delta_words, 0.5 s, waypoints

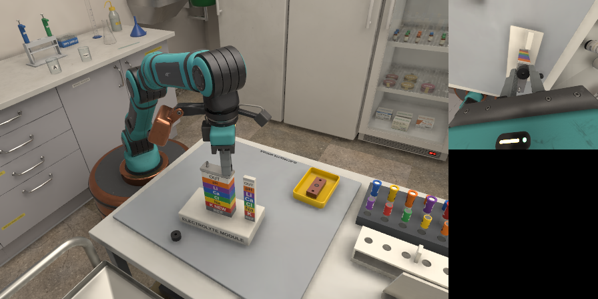R -24 452 572, 0 100 0, -5 0 -100, 25. Camera 649, -4 58 81, 100 7 0

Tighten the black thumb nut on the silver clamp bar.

R near 1 cw 25 close 25
